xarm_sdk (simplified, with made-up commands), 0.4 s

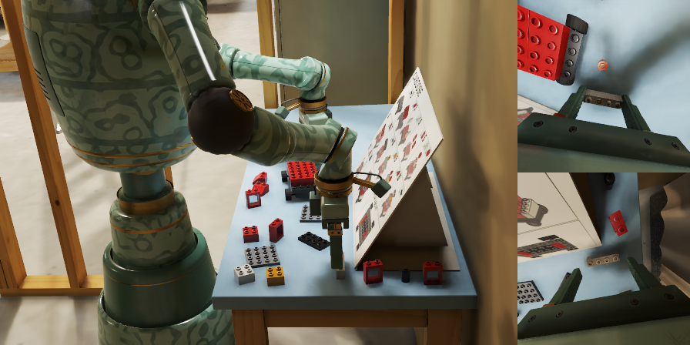R 262 -403 788, 0 0 -100, -48 -88 0, 83. L 443 32 772, 0 0 -100, 21 98 0, 63. Base. Camera -234 -1321 1440, 33 85 -42, 92 -39 -8
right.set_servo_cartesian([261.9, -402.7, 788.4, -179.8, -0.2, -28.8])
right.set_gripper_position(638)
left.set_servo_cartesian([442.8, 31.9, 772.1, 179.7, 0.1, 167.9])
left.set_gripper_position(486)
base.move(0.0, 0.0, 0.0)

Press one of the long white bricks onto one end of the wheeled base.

right.set_servo_cartesian([261.8, -402.7, 788.5, -179.8, -0.2, -28.8])
left.set_servo_cartesian([430.6, 25.2, 811.4, 179.5, -0.1, 146.6])
left.set_gripper_position(408)
